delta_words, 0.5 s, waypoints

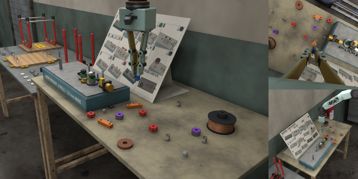R 17 323 999, 1 100 -1, -81 1 58, 12. Base. Camera 1308, 0 38 92, 100 -1 0

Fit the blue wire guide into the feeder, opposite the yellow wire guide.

R left 131 up 26 away 95 ccw 35 tipleft 1 close 12 B500500500
